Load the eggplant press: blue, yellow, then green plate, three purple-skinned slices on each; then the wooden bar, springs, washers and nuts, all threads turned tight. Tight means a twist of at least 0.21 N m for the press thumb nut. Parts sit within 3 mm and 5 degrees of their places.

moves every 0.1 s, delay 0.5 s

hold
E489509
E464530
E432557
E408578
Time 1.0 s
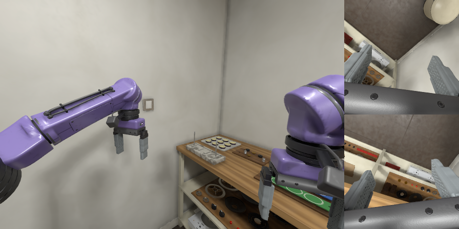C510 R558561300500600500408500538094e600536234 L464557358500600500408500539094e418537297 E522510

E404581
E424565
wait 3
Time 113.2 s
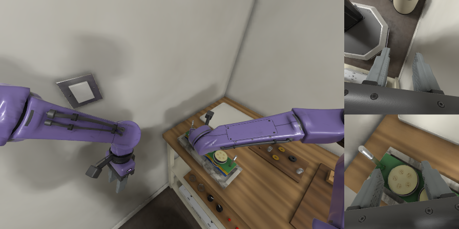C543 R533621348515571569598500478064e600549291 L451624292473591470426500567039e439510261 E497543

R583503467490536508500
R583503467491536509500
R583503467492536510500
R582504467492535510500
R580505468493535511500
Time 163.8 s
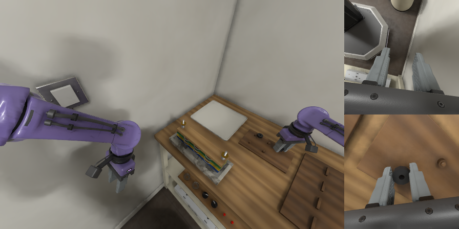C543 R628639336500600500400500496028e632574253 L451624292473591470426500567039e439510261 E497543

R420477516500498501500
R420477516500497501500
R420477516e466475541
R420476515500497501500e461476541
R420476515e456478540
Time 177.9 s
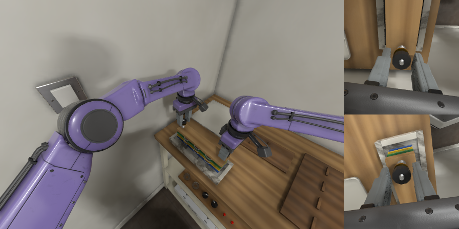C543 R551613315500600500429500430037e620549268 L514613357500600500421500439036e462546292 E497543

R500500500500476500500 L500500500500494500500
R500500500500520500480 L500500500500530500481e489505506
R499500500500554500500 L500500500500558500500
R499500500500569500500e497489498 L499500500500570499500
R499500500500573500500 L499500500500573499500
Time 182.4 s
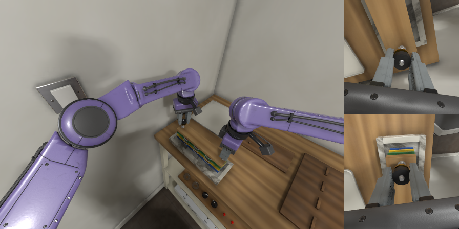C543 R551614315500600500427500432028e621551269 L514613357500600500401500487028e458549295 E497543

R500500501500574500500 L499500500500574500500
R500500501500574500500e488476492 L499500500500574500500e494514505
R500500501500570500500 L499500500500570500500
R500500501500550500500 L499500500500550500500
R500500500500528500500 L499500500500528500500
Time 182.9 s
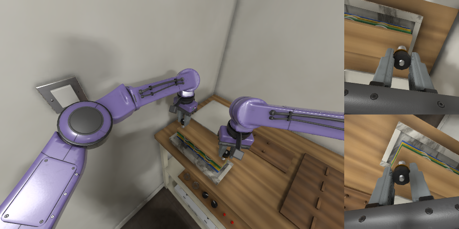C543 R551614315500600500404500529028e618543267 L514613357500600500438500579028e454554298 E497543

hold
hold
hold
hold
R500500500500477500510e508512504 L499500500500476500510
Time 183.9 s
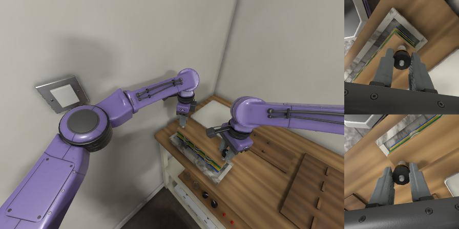C543 R551613315500600500470500595028e612532263 L514613357500600500531500595028e452558300 E497543

R500500500500427499500e508521507 L499499500500426500500e506489495
R499500500500427499500 L499499500500427500500
R500500500500427499500 L500500499500427500500
R500500500500426500500e506518505 L500500500500427500500
R500500500500426500500 L500500500500426500500e508491494
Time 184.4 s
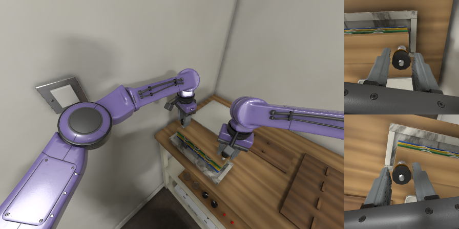C543 R551614315500600500406500534037e617542266 L514613357500600500443500582038e454555298 E497543

R500500500500426500500 L500500499500426500500
R500500500500427500500 L500499500500426500500
R500500500500427500500 L500500500500427500500
R500500500500427500500e503514503 L499499500500427500500e509493493
R500500500500434500500 L500500500500434500500
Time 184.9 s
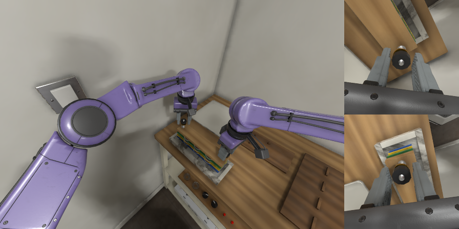C543 R551614315500600500423500436037e620549268 L514613357500600500400500492038e457550296 E497543

R500500500500473500500 L500499500500473500500
R499500500500518500480 L500500500500518500479
R499499500500554500500e498491498 L499500500500554500500
R499500500500569500500 L499500500500569500500
R499500500500573500500 L499500500500573500500e487508508
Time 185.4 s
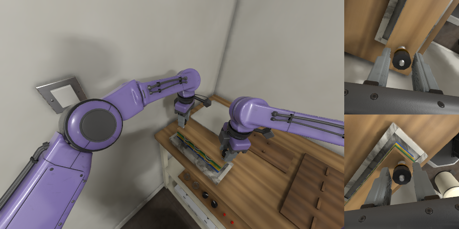C543 R551614315500600500516500401037e622555270 L514613357500600500457500410038e461547293 E497543

R499500500500573500500 L499500500500574499500
R499500500500574500500e496487497 L499500500500574499500
R499500500500574500500 L499500500500574499500
R500500500500574500500 L499500500500573500500
R500500501500573500500e494483496 L499500500500573500500e491512507
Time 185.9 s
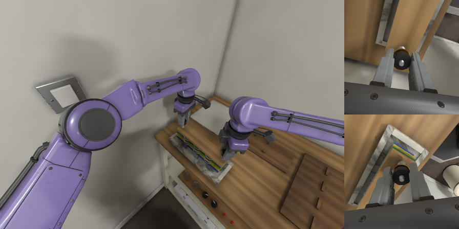C543 R551614315500600500481500402028e621554270 L514613357499600500428499431028e461547293 E497543

R500500501500573500500 L499500500500573500500
R500500501500574500500e492482495 L499500500500574500500
R500500501500574500500 L500500500500574500500
R500500501500574500500e490478494 L500500500500574500500
R500500501500573500500 L500500500500573500500e494514506
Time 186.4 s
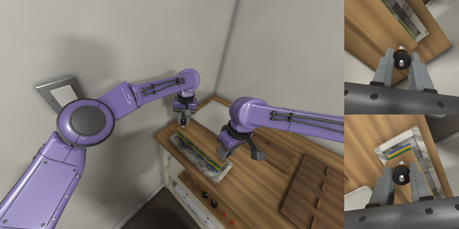C543 R551614315500600500405500468028e620548268 L514613357500600500404500528028e456550296 E497543

R500500501500566500500 L500500500500566500500
R500500501500527500500 L499500500500527500500
R500500500500482500510e504507502 L499500500500482500510
R500500500500446500509 L500500500500446500500
R500500500500431500500e513526508 L500500500500431500500e506489496
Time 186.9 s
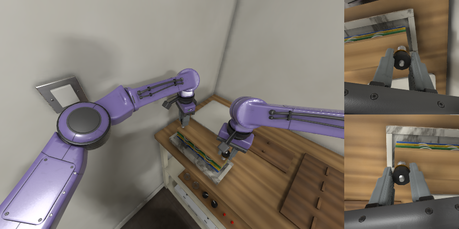C543 R551614315500600500424500565028e617540266 L514613357500600500476500597028e453555299 E497543

R500500500500427500500 L501500500500427500500
R500500500500427500500e511524507 L500500500500426500500
R500499500500427500500 L500500500500426500500
R500500500500427500500 L499499500500426499500e507489496
R500500500501427500500 L500500500500427499500
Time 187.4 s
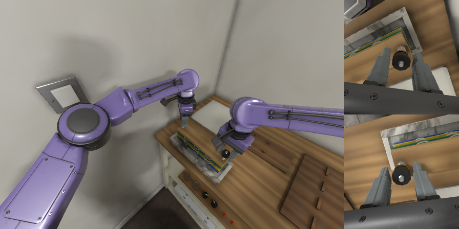C543 R551614315500600500428500569038e615538265 L514614357500600500481500598038e452557299 E497543

R500500500501426500500e506518504 L500500500500427499500
R500500500501426500500 L500500500500427500500
R500500500500426500500 L500499499500426500500
R500500500500427500500e503515504 L500499500500426500500e509492494
R500500500500427499500 L500499499500426500500
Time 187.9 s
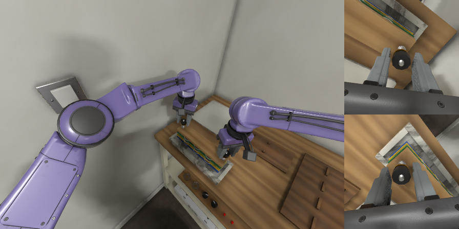C543 R551614315500600500404500473037e619547268 L514614357500600500406500533038e456552297 E497543

R500500500500427500500 L499500500500427499500
R500500500500434500500 L499500500500434500500
R500500500500473500500e502507501 L499500500500473500500
R500500500501518500480 L500500500500518500479
R500500500500554500500 L500500500500554500500e490506506
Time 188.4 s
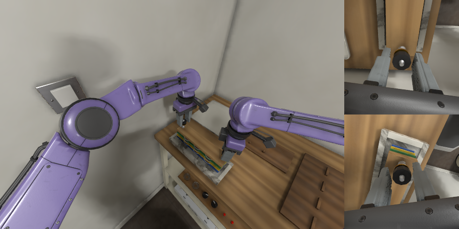C543 R551614315500600500475500403037e621553269 L514614357499600500424500435038e459548294 E497543

R499499500500569500500 L500500500500569500500
R499499500500573500500 L499500500500573500500
R499499500500573500500e496486497 L499500500500573500500
R499499500500574500500 L499500500500573500500
R499499501500574500500 L499500500500574500500e490512509
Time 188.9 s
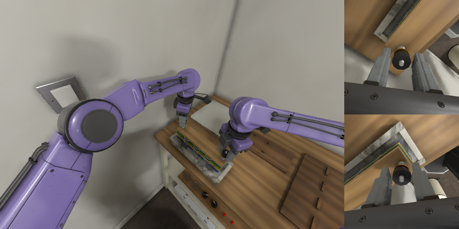C543 R551614315500600500520500402027e622557270 L514613357500600500461500408038e462546292 E497543

R499499501500574500500 L499500501500574500500
R499499501500573500500e494484496 L499500501500574500500
R499499501500573500500 L499500501500573500500
R500499501500574500500 L500500500500573500500
R500499501500574500500e492479494 L500500500500573500500e494513506
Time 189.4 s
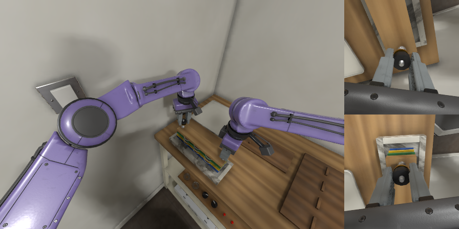C543 R551614315500600500427500432027e621551269 L514613357500600500401500486028e457549295 E497543

R500499501500574500500 L500500500500574500500
R500499501500573500500e489478494 L500500500500574500500
R500499501500566500500 L500500500500566500500
R500499501500527500500 L500500500500527500500
R500499501500483500510e504507502 L500500500500482500510e502499499
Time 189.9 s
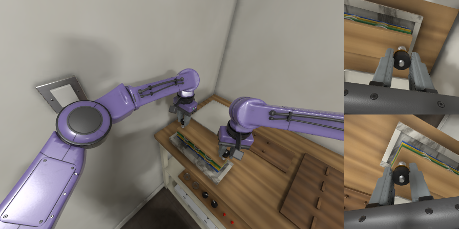C543 R551614315500600500404500529027e618544267 L514613357500600500438500579028e454553298 E497543

R500499501500447500500 L500500500500446500509
R501500500500431500500e514526507 L500500500500431500500
R501501500500427500500 L500500500500427500500
R500500499500426500500e511524506 L500500500500427500500e506489495
R500500499500426500500 L499500500500427500500
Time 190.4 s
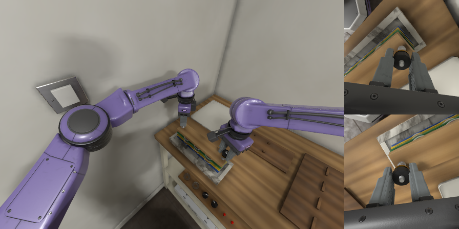C543 R551614315500600500455500589027e614535265 L514614357500600500514500599028e452558300 E497543

R500500500500426500500 L499500500500427500500
R500500500500427500500e506518505 L499500500500426500500
R500500500500427500500 L500500500500426499500
R500500500501427500500 L500499500500426499500e507491494
R500500500501427500500 L500500499500427500500
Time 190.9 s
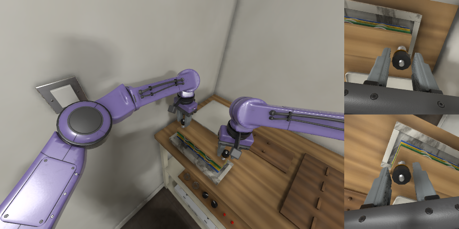C543 R551614315500600500401500514037e618544267 L514614357500600501427499569037e454553298 E497543

R500500500500427500500 L500499500500427500500
R500500500500426500500e503514504 L500500500500427500500
R500500500500426500500 L500499500500426500500
R500500500500430500500 L500500500500430499500e508494495
R500500500500450500500 L500500500500450500500
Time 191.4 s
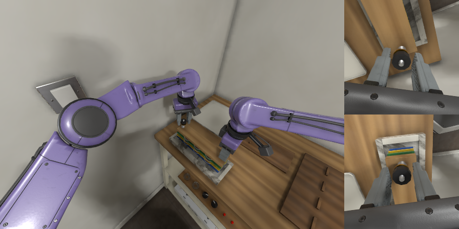C543 R551614315500600500438500422037e621551269 L514614357500600500404500471037e457549295 E497543

R499500500500472500500 L500500500500472500500
hold
hold
hold
hold
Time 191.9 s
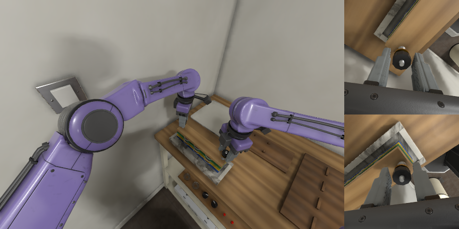C543 R551614315500600500535500406037e622557270 L514614357500600500475500403037e462546292 E497543

hold
R500500500500504500500 L499500500500504500500
R500500500500524500500 L499500500500524500500
R500500500500546500480 L500500500500546500480
R500500500500564500500e498491498 L500500499500564500500
R500499499500571500500 L500500499500571500500
R500499500500573500500 L500500500500573500500e487508508
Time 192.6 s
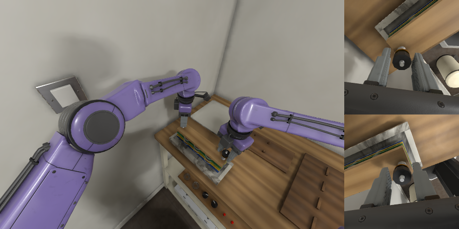C543 R551614315500600500549500413037e622558271 L514614357500600500490500400037e463546292 E497543

R500499500500573500500 L500500500500574500500
R500500500500574500500e496486497 L500500499500574500500
R500500500500574500500 L500500499499574500500
R500500500500574500500e495485497 L500500499499573500500
R500500500500573500500 L499500499499573500500
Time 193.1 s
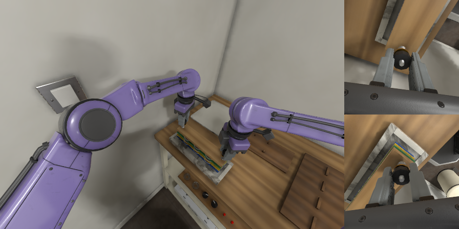C543 R551614315500600500491500400028e622555270 L514614357499600500436500424028e460547293 E497543

R500500500500573500500e493483496 L499500499500573500500e491513508
R500500500500573500500 L499500499500574500500
R500500500500574500500e491481495 L499500499500574500500
R500500500500574500500 L499500500500574500500
R500500500500574500500e489478494 L499500500500574501500e495514505
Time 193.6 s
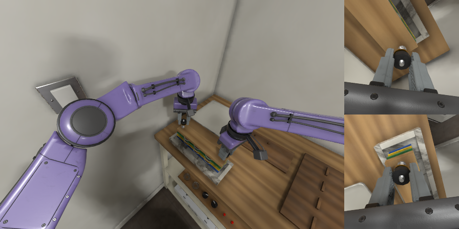C543 R551614315500600500409500458028e620549268 L514614357500600501402500518028e456551296 E497543

R500500500500566500500 L499500500500566501500
R500500500500527500500 L499500500500527500500
R500499500500482500510e504507502 L499500500500482500510
R500499500500446500509 L499500500500446500500
R500499500500431500500e513525507 L499500500500431500500e504489496
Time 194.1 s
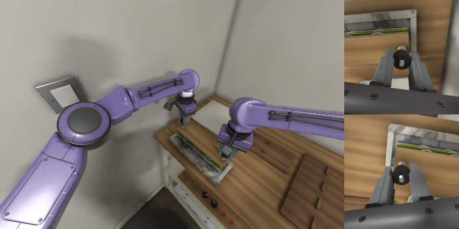C543 R551614315500600500418500557028e617541266 L514614357501600500466500594028e453555299 E497543

R500500500500427500500 L500499499500427500500
R500500500500427500500 L500500500500426500500
R500500500500427500500e508521506 L499500500500426500500e507490495
R500500500500427500500 L499500500500426500500
R500500500500426500500 L500500500500427500500
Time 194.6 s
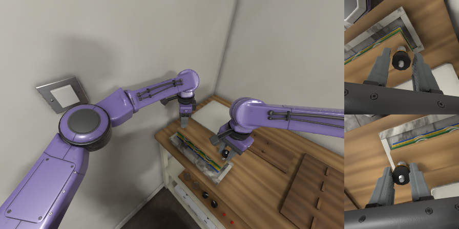C543 R551614315500600500435500576028e616539266 L514614357500600500491500600038e453557299 E497543

R500500500500426500500e505517505 L500499500500427500500
R500500500500426500500 L500499500500426499500
R500500500500427500500 L500499500500426499500e508491494
R500500500500427500500 L500500500500426499500
R499500500500427500500 L500500499500427500500
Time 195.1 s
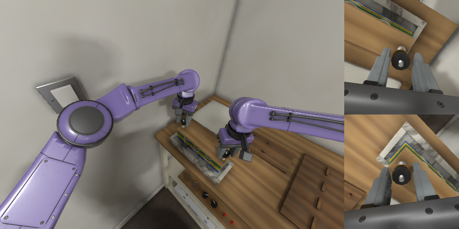C543 R551614315500600500401500483037e620548268 L514614357500600500410500543038e455552297 E497543

R500500500501426500500e503515503 L500500500500427500500
R500500500501434500500 L499500500500434500500
R500500500500473500500 L500500500500473500500
R500500500500518500480 L500500500500518500479e495503503
R499500500500554500500 L500500500500554500500
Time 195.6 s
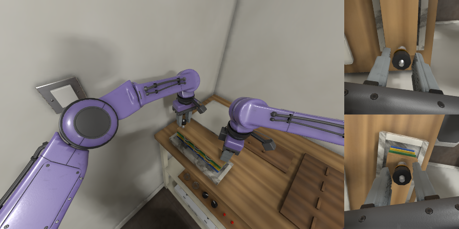C543 R551614315500600500465500406037e621554270 L514614357500600500418500443038e459548294 E497543

R499500500500569500500e498489497 L499500500500569500500
R499500500500573500500 L499500500500573500500
R499500500500574500500 L499500500500574500500
R499500500500574500500e496487497 L499500500500574500500e489510508
R499500500500574500500 L499500500500573500500
